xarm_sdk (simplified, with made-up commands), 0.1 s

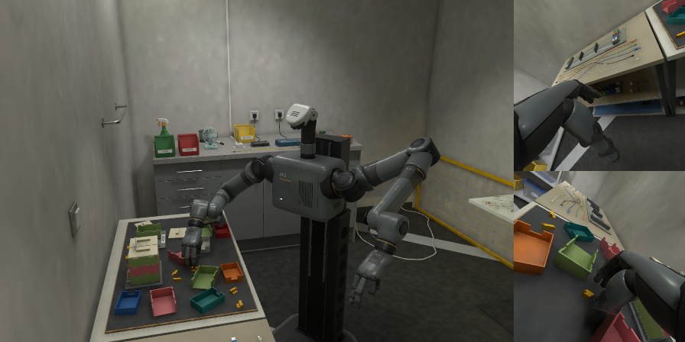R 514 -218 871, 14 9 -99, 87 47 17, 25, tips 17 26 124, 25 68 124, 6 68 125, -13 40 67. L 421 467 975, 0 0 -100, -100 9 0, 96, tips 17 13 122, 29 -106 123, 6 -107 125, -13 -40 67. Base. Camera 1412 898 1681, -72 -63 -29, -65 76 -1
right.set_servo_cartesian([514.2, -218.3, 870.9, 170.5, -0.5, 118.4])
right.set_gripper_position(225)
right.move_thumb(17.0, 25.9, 123.8)
right.move_index(25.4, 67.9, 124.5)
right.move_middle(5.6, 67.8, 124.7)
right.move_ring(-13.1, 40.3, 67.2)
left.set_servo_cartesian([421.3, 467.3, 975.3, 180.0, 0.2, -94.9])
left.set_gripper_position(850)
left.move_thumb(16.9, 13.0, 121.8)
left.move_index(29.1, -106.0, 123.5)
left.move_middle(5.6, -106.9, 124.6)
left.move_ring(-13.1, -39.9, 66.7)
base.move(0.0, 0.0, 0.0)

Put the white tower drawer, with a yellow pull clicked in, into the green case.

right.set_servo_cartesian([514.4, -218.3, 854.8, 170.2, -0.4, 118.2])
right.set_gripper_position(191)
right.move_thumb(17.0, 29.9, 123.8)
right.move_index(25.4, 65.9, 124.5)
right.move_middle(5.6, 64.8, 124.7)
right.move_ring(-13.1, 40.3, 67.3)
left.set_servo_cartesian([421.2, 467.0, 975.6, 180.0, 0.2, -94.9])
left.move_thumb(16.9, 12.7, 122.0)
left.move_ring(-13.0, -39.9, 66.6)
